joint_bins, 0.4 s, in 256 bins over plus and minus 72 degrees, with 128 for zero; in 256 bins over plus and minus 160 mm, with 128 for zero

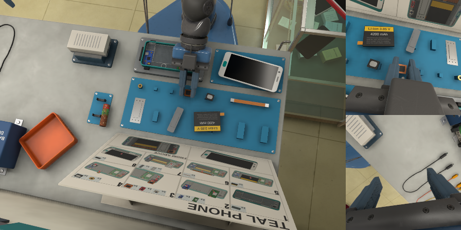R joints 9 14 101 4 -111 97, 521 -272 1046, 8 5 -100, 97 -25 7, 94. L joints -8 -17 90 -30 -32 41, 465 220 876, 72 16 -67, 22 -97 0, 20. Torso joints 845. Base. Camera 698 357 1620, -20 -19 -96, -41 91 -9

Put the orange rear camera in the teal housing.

128 128 128 128 128 128 255 128 128 128 128 128 128 47 128 128 128 128
